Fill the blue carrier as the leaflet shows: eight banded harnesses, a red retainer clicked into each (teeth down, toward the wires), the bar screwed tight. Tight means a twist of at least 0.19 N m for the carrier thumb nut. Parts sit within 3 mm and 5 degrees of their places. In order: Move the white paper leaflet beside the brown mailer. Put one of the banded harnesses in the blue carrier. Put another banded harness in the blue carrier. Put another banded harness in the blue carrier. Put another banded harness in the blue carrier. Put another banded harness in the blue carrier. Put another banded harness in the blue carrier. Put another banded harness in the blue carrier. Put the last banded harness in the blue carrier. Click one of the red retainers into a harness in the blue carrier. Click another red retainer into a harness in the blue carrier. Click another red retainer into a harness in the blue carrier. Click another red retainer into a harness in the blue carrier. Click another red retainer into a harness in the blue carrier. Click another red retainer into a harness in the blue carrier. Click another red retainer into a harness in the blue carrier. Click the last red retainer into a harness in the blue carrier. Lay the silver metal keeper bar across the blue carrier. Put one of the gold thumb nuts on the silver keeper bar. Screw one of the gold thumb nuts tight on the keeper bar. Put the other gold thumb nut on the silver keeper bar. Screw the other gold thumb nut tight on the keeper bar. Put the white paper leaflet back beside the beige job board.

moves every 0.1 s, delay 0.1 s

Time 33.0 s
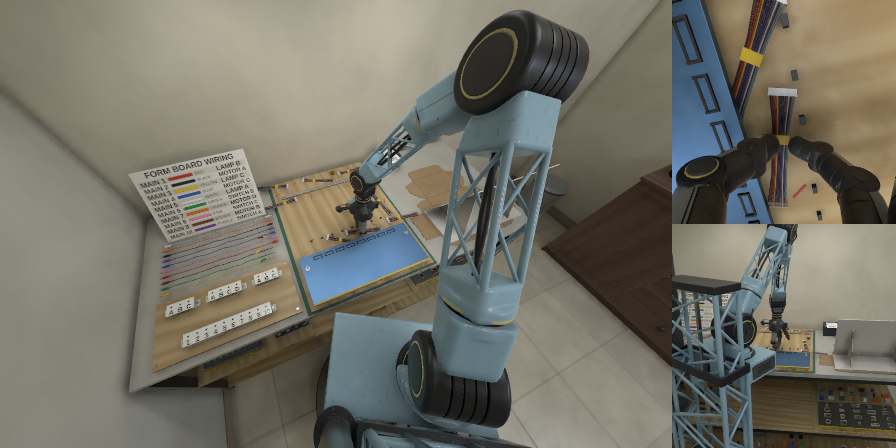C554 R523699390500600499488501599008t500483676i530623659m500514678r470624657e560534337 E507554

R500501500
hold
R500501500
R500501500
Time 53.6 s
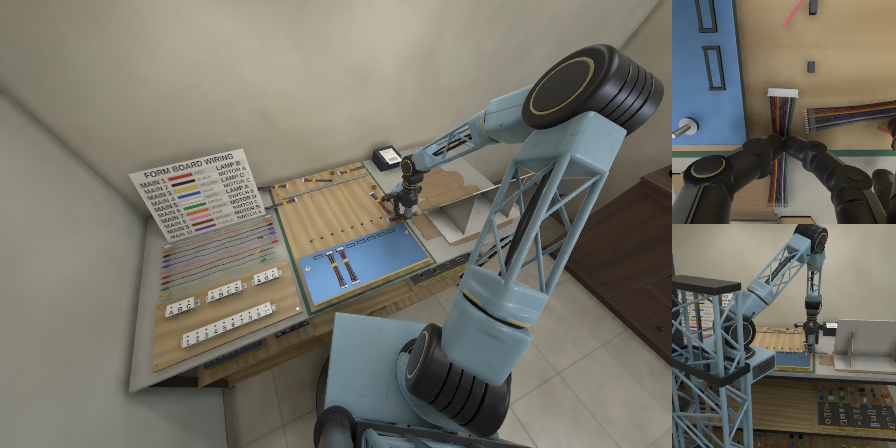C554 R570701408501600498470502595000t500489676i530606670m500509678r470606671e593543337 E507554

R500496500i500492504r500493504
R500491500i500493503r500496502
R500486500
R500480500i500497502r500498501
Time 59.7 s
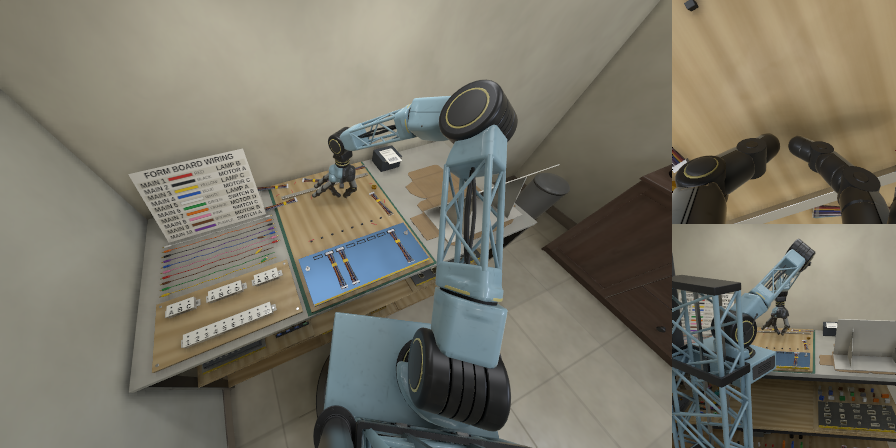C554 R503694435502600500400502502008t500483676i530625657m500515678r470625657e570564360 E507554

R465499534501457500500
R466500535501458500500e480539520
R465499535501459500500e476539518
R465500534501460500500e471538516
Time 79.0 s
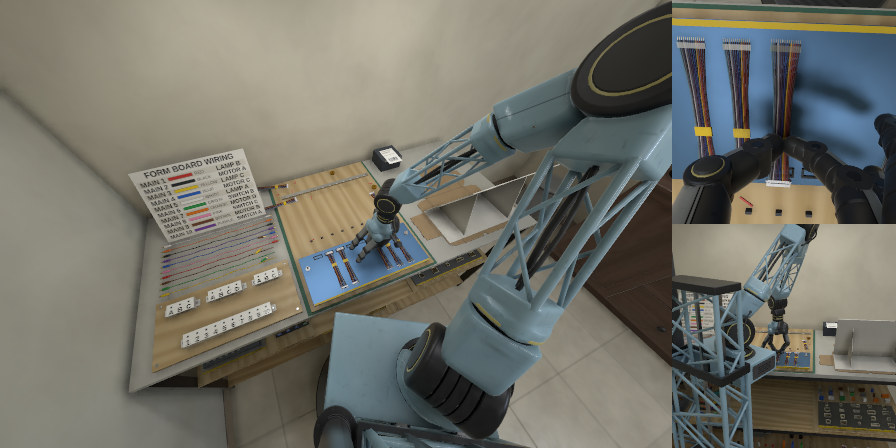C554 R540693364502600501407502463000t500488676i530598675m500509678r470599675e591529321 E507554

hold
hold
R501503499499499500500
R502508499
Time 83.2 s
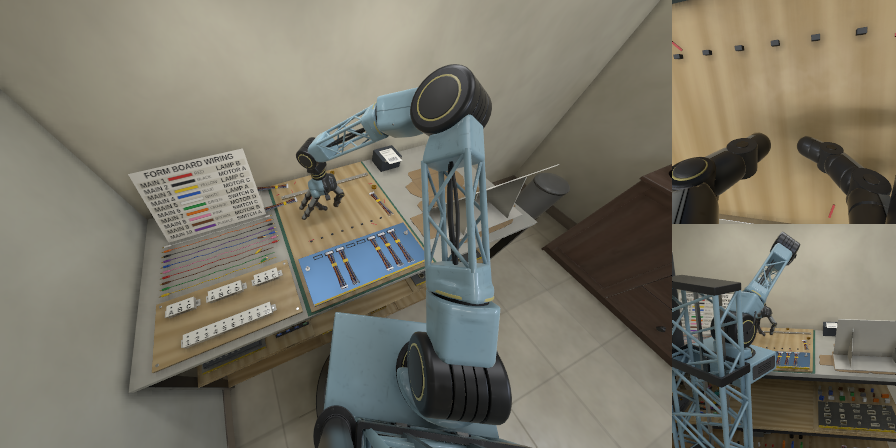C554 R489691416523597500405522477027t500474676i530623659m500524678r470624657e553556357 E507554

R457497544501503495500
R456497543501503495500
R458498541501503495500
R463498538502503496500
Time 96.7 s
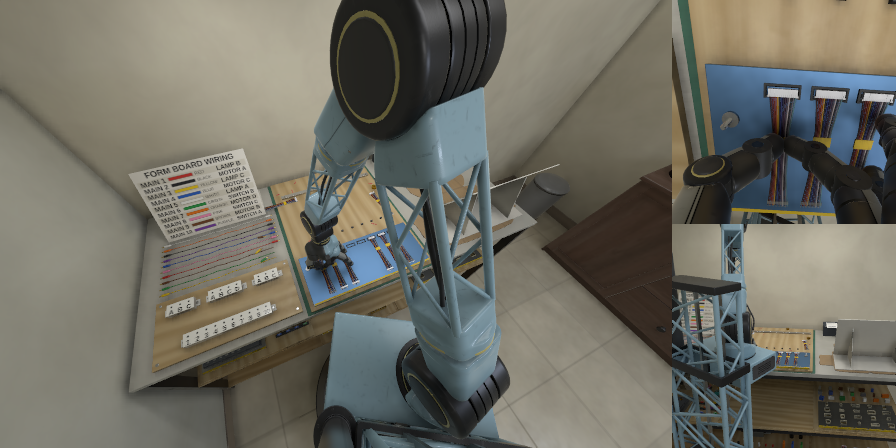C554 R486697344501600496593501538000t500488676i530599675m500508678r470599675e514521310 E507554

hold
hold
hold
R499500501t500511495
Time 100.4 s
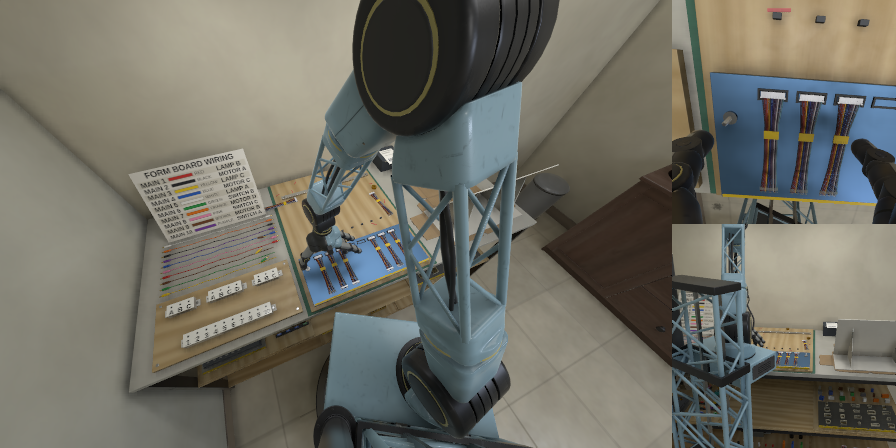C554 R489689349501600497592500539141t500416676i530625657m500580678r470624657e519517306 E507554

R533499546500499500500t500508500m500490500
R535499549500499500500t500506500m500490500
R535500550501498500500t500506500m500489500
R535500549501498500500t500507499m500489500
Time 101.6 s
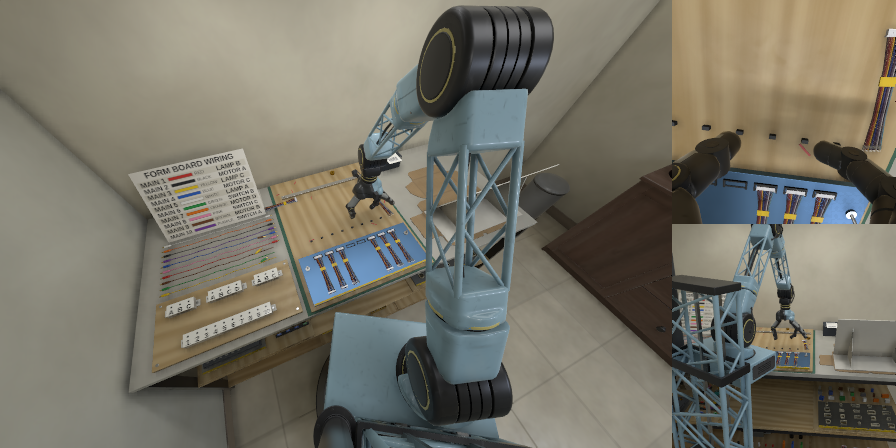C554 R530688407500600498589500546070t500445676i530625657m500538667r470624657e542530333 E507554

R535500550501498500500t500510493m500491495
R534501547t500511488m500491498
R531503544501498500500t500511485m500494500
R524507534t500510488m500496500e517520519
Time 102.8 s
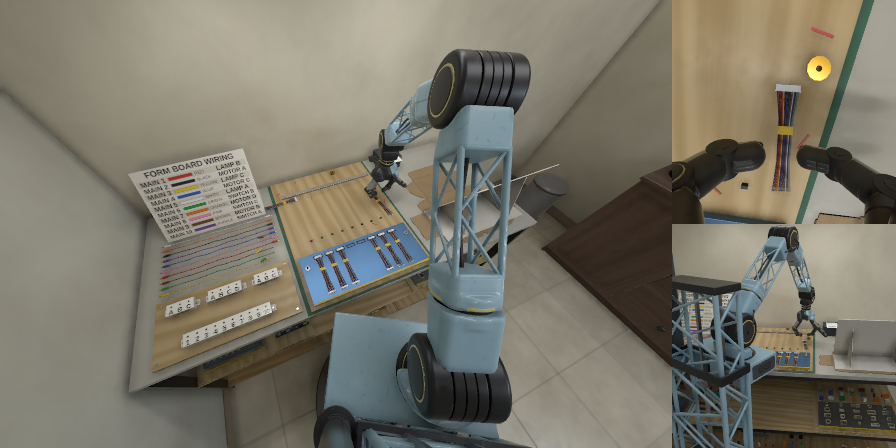C554 R550693434500600500587500550027t500471657i530622659m500521659r470623658e555545348 E507554

Ri500503498m500503501r500504496
Rr500503497
hold
Rr500503497
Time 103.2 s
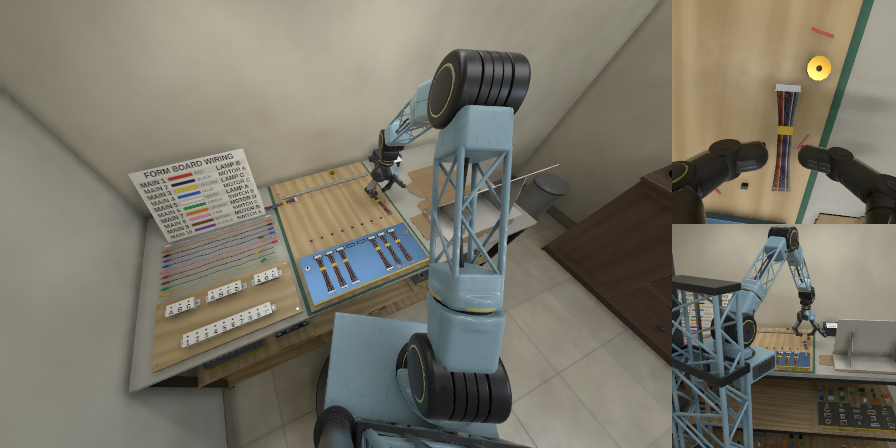C554 R550693434500600500587500550027t500473658i530625657m500523660r470622659e555545348 E507554

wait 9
R500502500
R500507500
R500515500
R500522500
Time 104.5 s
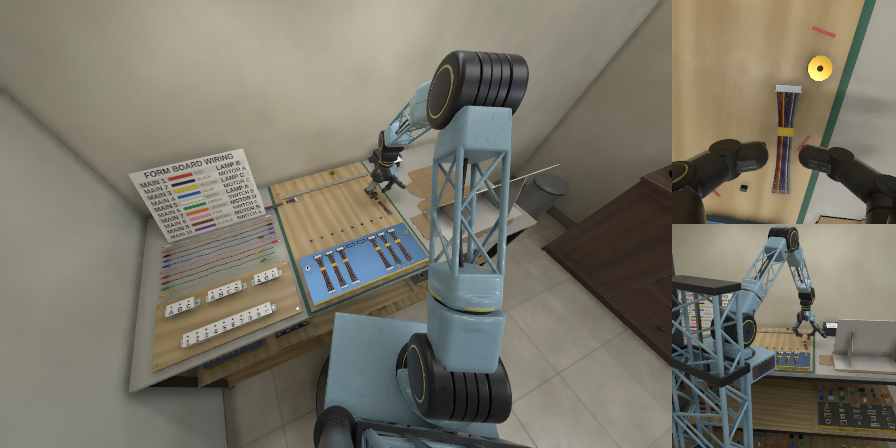C554 R549695434500600500587500550027t500473658i530625657m500524660r470622659e555545349 E507554

R500522500
R500519500
R500512500
hold
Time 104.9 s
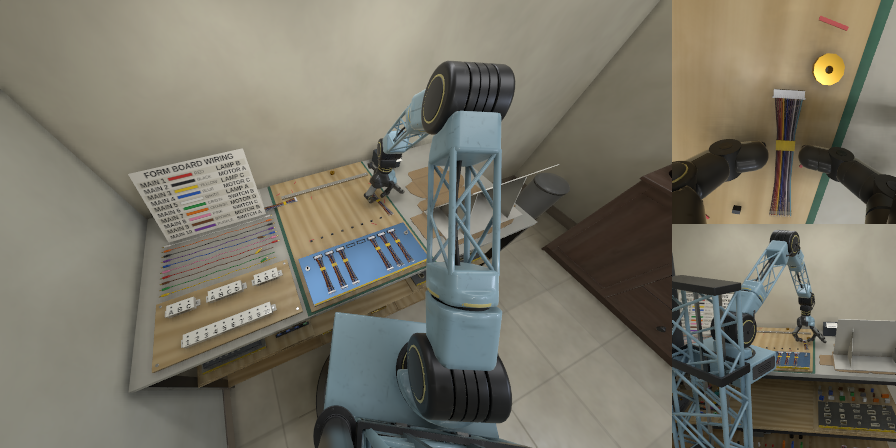C554 R550703434500600500587500550027t500473658i530625657m500524660r470622659e554550353 E507554

hold
hold
hold
R502502500t500502500m500499500r500503498
R503503500t500505500m500495500
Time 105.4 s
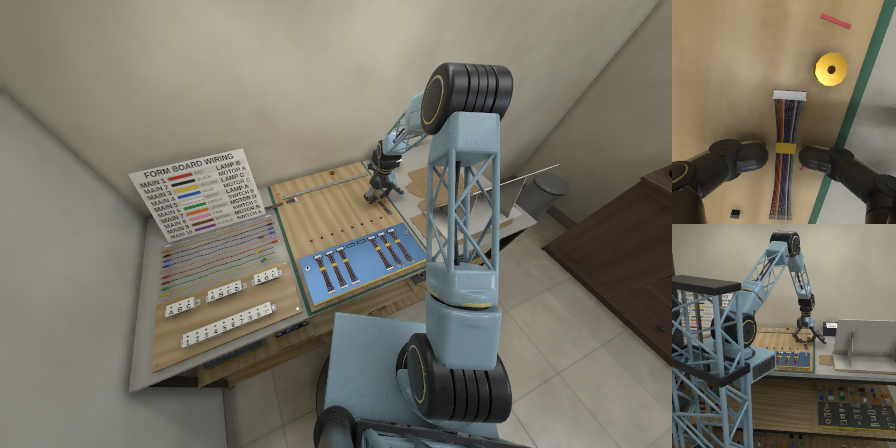C554 R550704434500600500587500550027t500473658i530625657m500524660r470622659e554551353 E507554

R503505500t500508500m500492500
R502505500500501500500t500504500m500495500
Rt500503500m500495500
Rt500502500
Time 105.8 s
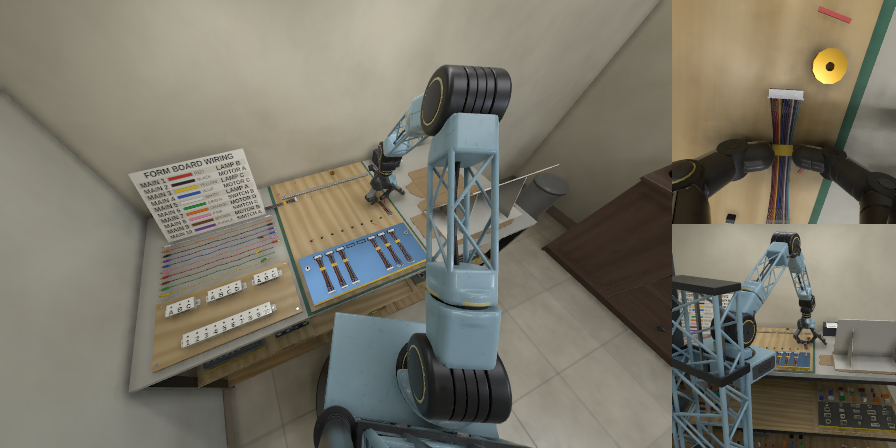C554 R551706434500600500587500549015t500479658i530625657m500517660r470624657e555552354 E507554

Rt500503500
Rt500501500m500500501
Rt500500499i500499501m500498499r500498502
Ri500497502r500495504
R500499500t500501499i500496503m500497499r500494505
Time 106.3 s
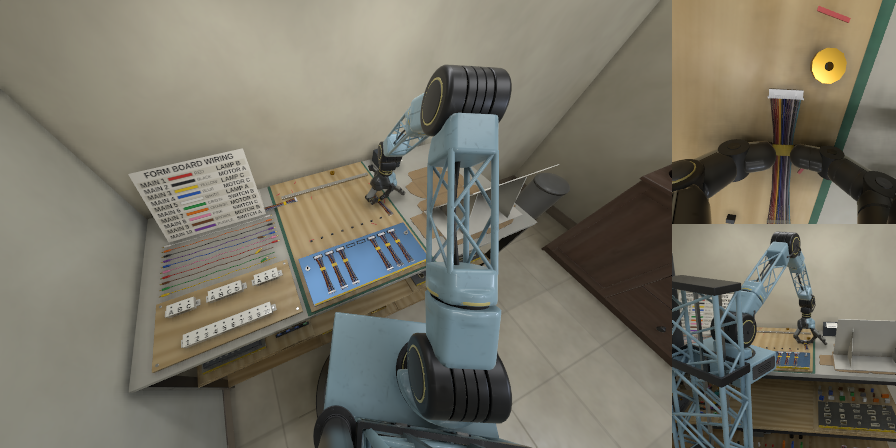C554 R551706434500600500587500549012t500480658i530624658m500516660r470624658e555552354 E507554

R500496500i500497503r500494505
R500490500i500495504
R500485500
R500481500
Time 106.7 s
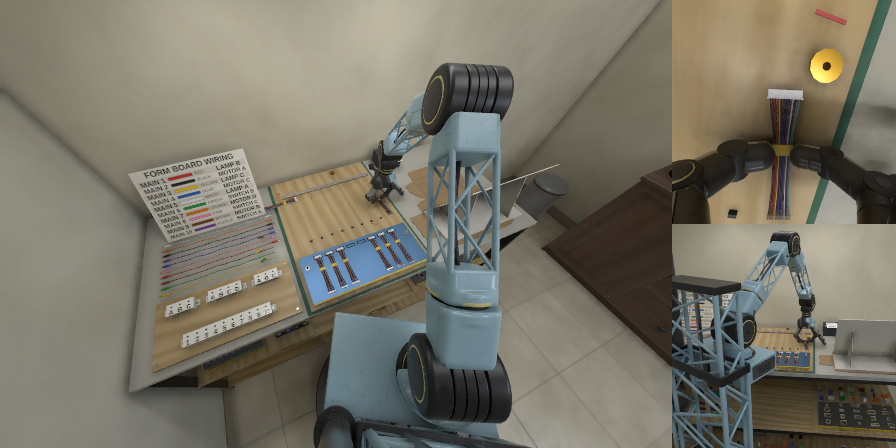C554 R551703434500600500587500549012t500480658i530618662m500515660r470617663e555551353 E507554

R500479497i500498501r500499501
R496480485
R492483471499501500500
R487490457499502500500
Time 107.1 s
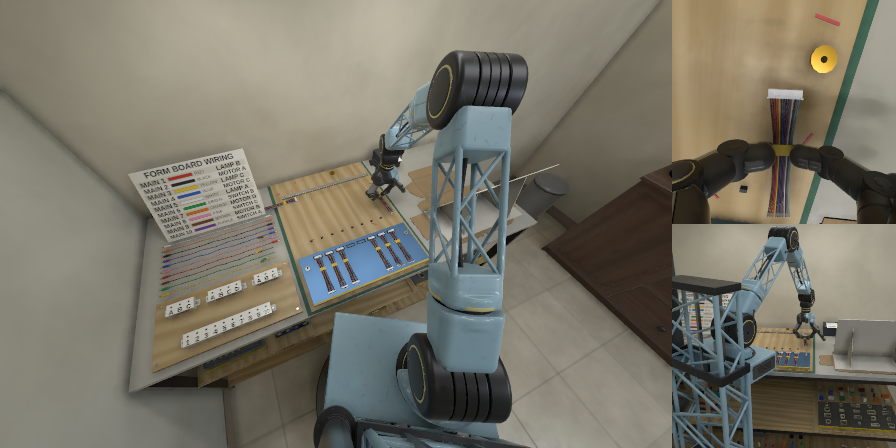C554 R550695430500600500587500549012t500480658i530615664m500515660r470616664e554545349 E507554

R486496449499503500500
R485500444
R485500444500502500500
R484500444500503500500
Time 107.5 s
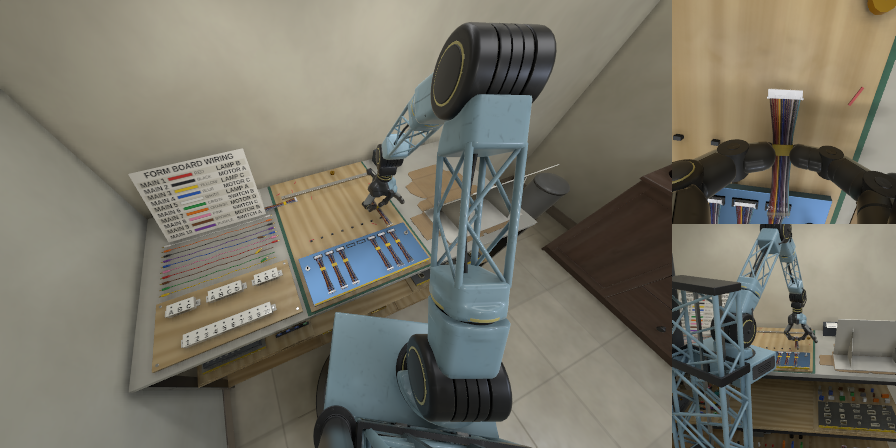C554 R544694410500600500589500546012t500480658i530615664m500515660r470616664e550535339 E507554

R484500444499503500500e493480476
R485500444499503500500
R485500445499502500500
R484500445499502500500
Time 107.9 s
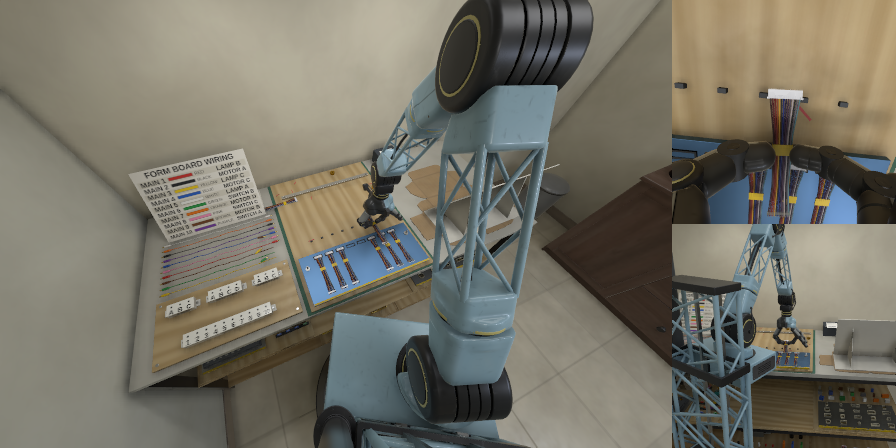C554 R537694388500600501591500542012t500480658i530615664m500515660r470616664e546526329 E507554

R484500445499502500500
R487503449499503500500
R488505456499503500500
R492509472
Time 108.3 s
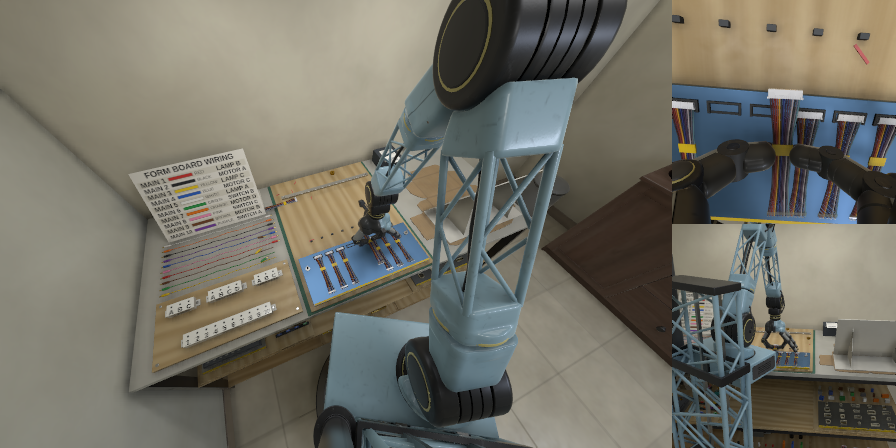C554 R531694367500600501592500539012t500480658i530615664m500515660r470616664e541520319 E507554

R496512486499502500500
R500509496
hold
hold
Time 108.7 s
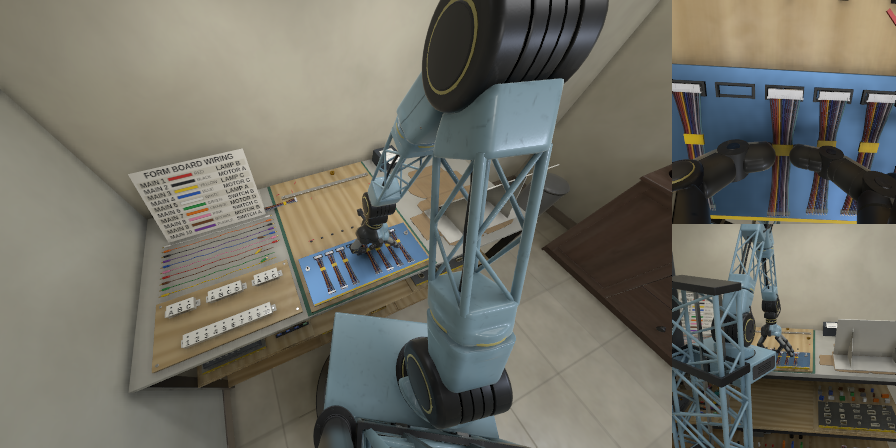C554 R530698361500600500593500537012t500480658i530615664m500515660r470616664e539521319 E507554

R500500500
hold
hold
R500504499501500499500
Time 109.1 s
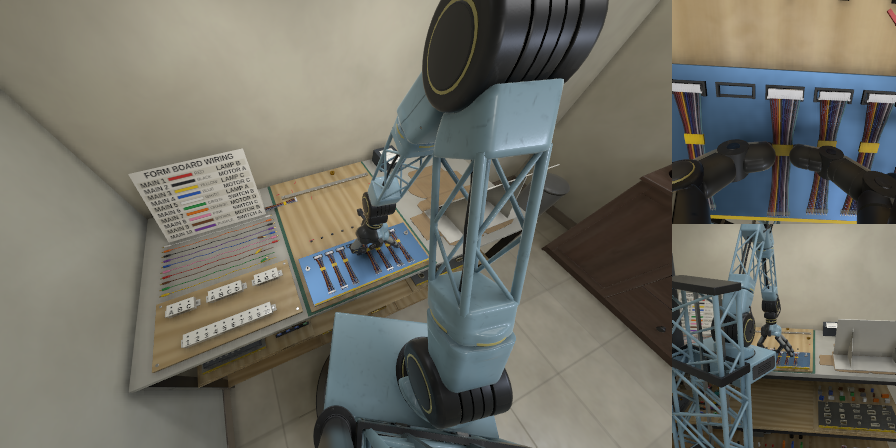C554 R530698361500600499593500537012t500480658i530615664m500515660r470616664e539521320 E507554

R500508498501500497500
R500511497
R501510498500500498500
R501506500
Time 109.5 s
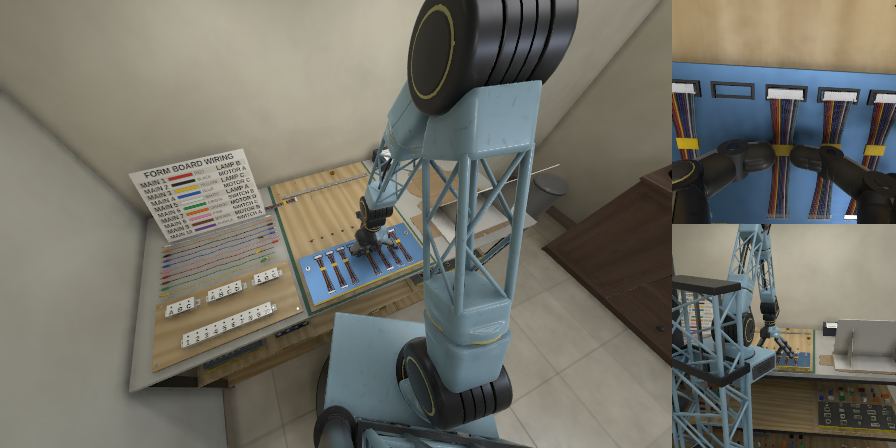C554 R530701360503600500593497537012t500480658i530615664m500515660r470616664e535522321 E507554

R499502502
R499500502
hold
R500500501
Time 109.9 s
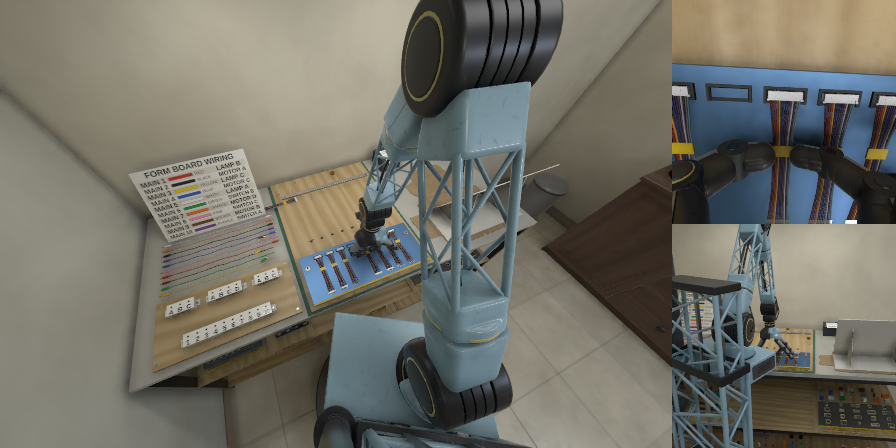C554 R530702361503600500593497537012t500480658i530615664m500515660r470616664e533524323 E507554

hold
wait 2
Rt500501500m500498499
Rt500500499m500499500
Rt500499500m500501500
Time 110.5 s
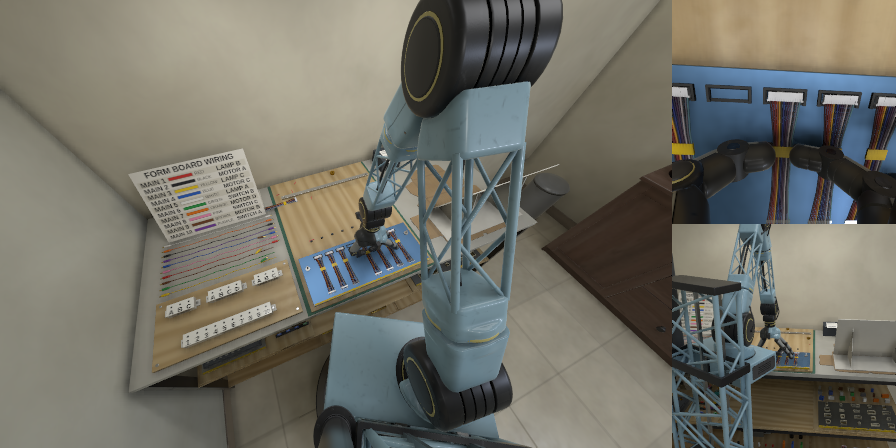C554 R530702361503600500593497537012t500480658i530615664m500515660r470616664e533524323 E507554

hold
Rt500498500m500502500
Rt500498500m500502500
Rt500495500i500501500m500506500r500501500
Rt500494500i500505497m500507500r500504496
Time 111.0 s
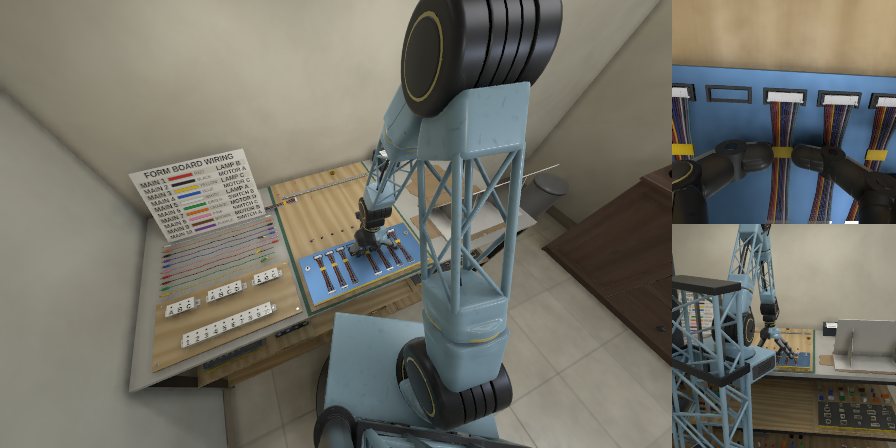C554 R530702361504600500593497537016t500478658i530615664m500517660r470616664e533524323 E507554

Ri500506495r500506495
Ri500505495
Ri500504496r500508493
Ri500503498r500504496
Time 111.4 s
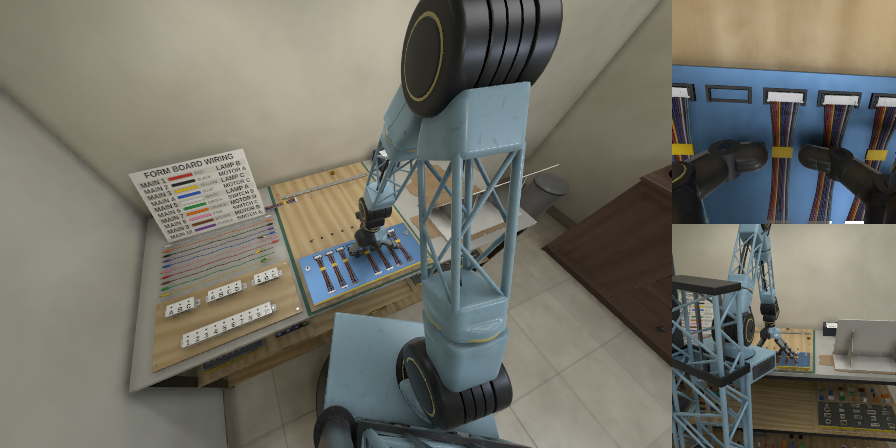C554 R530702361503600500593497537027t500473657i530618662m500524661r470621660e533524323 E507554

R500499500t500501501r500503497
R500498500i500505496r500503497
R498495501500496500500t500501500
R493491504499489501500r500505496
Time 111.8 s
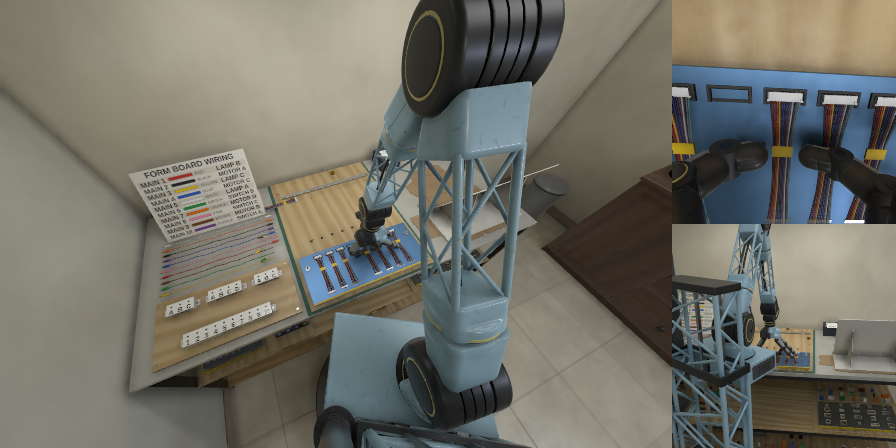C554 R530702361503600500593497537027t500473658i530623658m500524661r470622660e533523322 E507554

R482490511499482501500i500502498
R468493519498478501500r500502498
R456497525498476501500
R450498528498475501500e494512516
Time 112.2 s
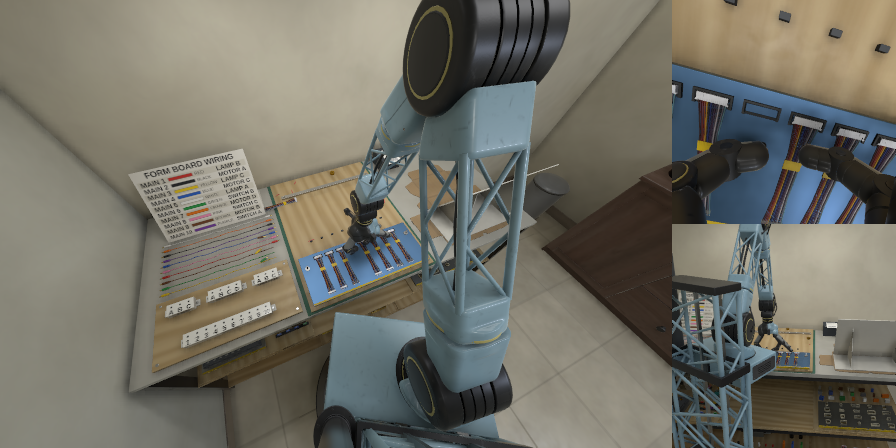C554 R520699366502600499580499560027t500474658i530623659m500524661r470625657e534523322 E507554

R449498529498474501500i500503497e494514519
R448498530497473501500e492516520
R447498530497472501500
R447498530497472501500
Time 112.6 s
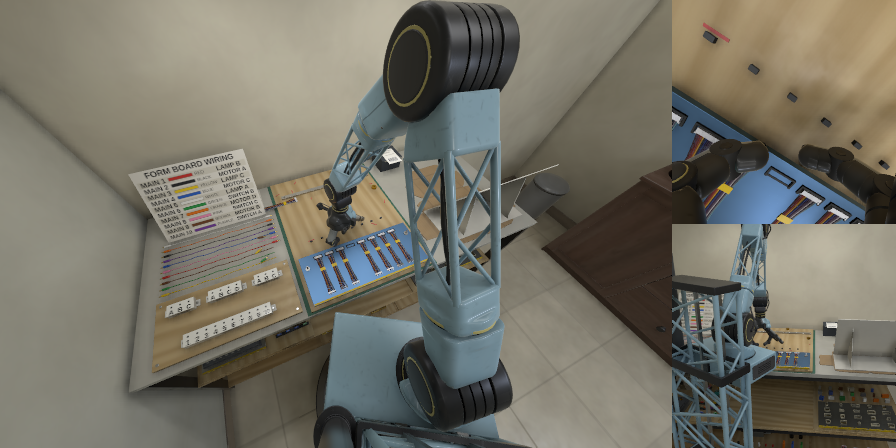C554 R500698378503600496553502585027t500474658i530623659m500524661r470625657e530528329 E507554

R447497530498472501500
R448498530498472501500
R447498530498472500500
R448498530498473500500
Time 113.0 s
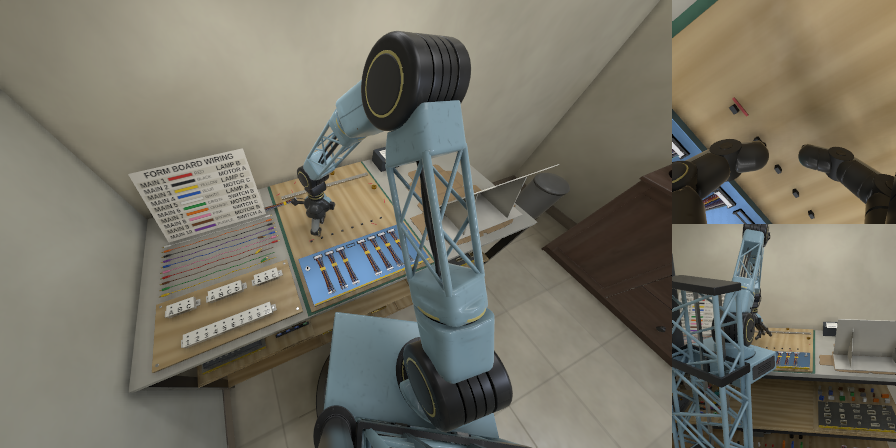C554 R479697390504600493516506599027t500474658i530622659m500524661r470625657e525537337 E507554

R449499529498475500500
R453499526498476499500
R462501521499477499500
R474505514499479499500
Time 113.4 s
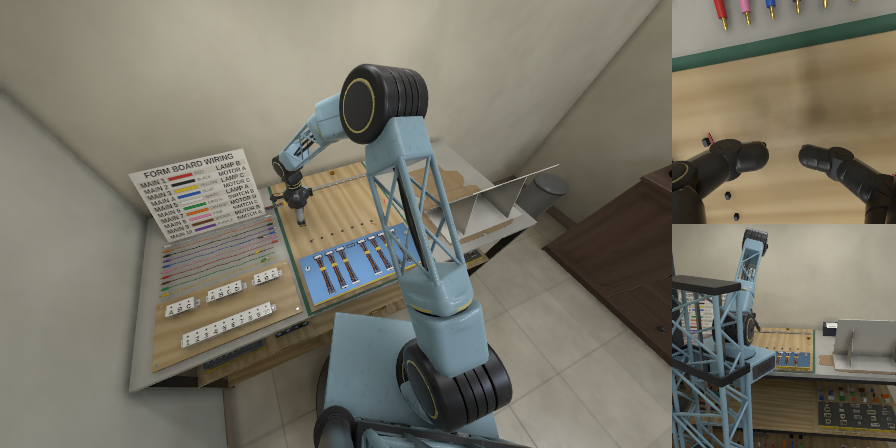C554 R459696402508599492480510598027t500474658i530622659m500524661r470625657e517549346 E507554

R488506507499485500500
R497504503500492500500
Re503501502
R500499499
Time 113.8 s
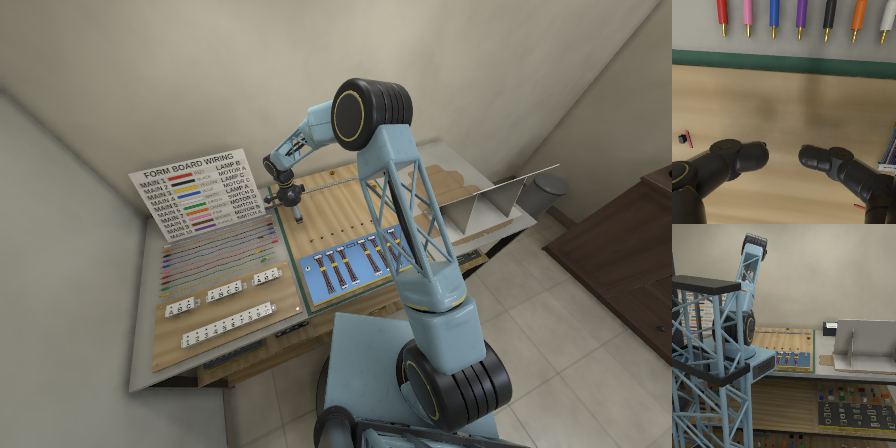C554 R454698405511599492463511592027t500474658i530622659m500524661r470625657e513556350 E507554

hold
R500500500
R500504500
R500508501
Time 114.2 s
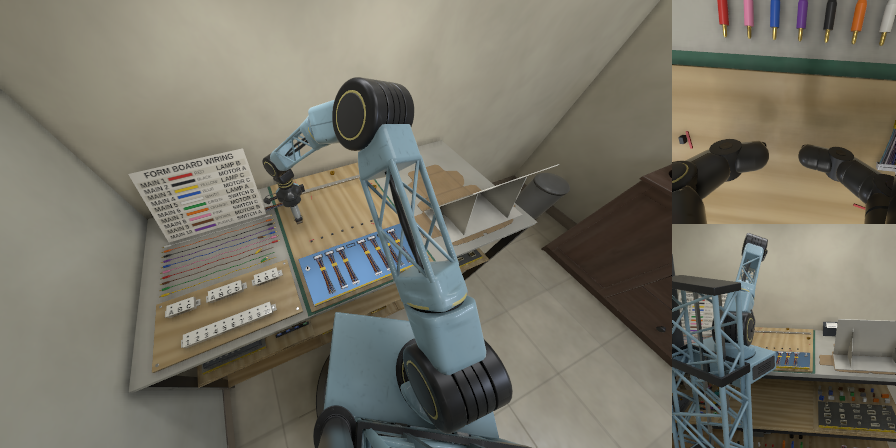C554 R454698405510599493463511592027t500474658i530622659m500524661r470625657e514556350 E507554

R500510501
R499509500
R500506500
hold
